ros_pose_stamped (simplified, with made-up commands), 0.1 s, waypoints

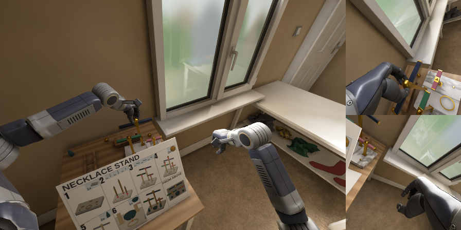R 504 -165 929, 0 0 -100, 95 30 0, 11, tips 15 29 124, 15 65 125, 6 43 74, -10 40 66, -22 39 60. L 611 240 986, -1 0 -100, -99 14 1, 16, tips 15 -30 124, 24 -64 126, 6 -59 124, -9 -41 57, -21 -41 52. Base. Head 4 39. Camera 119 7 1434, 77 6 -63, 7 -100 0
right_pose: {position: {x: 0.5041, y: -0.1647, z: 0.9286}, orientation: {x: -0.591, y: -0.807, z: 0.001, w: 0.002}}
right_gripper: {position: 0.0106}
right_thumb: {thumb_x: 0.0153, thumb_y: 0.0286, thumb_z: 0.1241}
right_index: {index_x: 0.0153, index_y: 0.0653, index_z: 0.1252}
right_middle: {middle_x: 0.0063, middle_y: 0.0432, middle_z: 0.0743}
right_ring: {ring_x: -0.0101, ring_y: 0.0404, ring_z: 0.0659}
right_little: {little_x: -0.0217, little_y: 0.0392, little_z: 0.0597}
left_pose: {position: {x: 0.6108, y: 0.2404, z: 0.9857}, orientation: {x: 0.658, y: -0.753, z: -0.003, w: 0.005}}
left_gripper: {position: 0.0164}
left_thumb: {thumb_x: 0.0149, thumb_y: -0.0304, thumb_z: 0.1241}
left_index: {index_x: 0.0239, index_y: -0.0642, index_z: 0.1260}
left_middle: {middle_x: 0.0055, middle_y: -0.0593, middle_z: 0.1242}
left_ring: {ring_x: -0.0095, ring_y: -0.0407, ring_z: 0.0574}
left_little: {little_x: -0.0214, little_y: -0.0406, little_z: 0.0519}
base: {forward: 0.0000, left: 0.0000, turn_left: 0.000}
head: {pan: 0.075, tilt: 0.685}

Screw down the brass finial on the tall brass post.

right_pose: {position: {x: 0.5048, y: -0.1654, z: 0.9293}, orientation: {x: -0.590, y: -0.807, z: 0.001, w: 0.002}}
right_gripper: {position: 0.0100}
right_thumb: {thumb_x: 0.0154, thumb_y: 0.0288, thumb_z: 0.1242}
right_index: {index_x: 0.0148, index_y: 0.0655, index_z: 0.1251}
right_middle: {middle_x: 0.0061, middle_y: 0.0434, middle_z: 0.0738}
right_little: {little_x: -0.0210, little_y: 0.0393, little_z: 0.0591}
left_pose: {position: {x: 0.6128, y: 0.2401, z: 0.9858}, orientation: {x: 0.442, y: -0.897, z: -0.001, w: 0.005}}
left_gripper: {position: 0.0018}
left_thumb: {thumb_x: 0.0159, thumb_y: -0.0468, thumb_z: 0.1185}
left_index: {index_x: 0.0220, index_y: -0.0529, index_z: 0.1229}
left_middle: {middle_x: 0.0055, middle_y: -0.0547, middle_z: 0.1218}
left_ring: {ring_x: -0.0095, ring_y: -0.0409, ring_z: 0.0572}
left_little: {little_x: -0.0211, little_y: -0.0407, little_z: 0.0517}
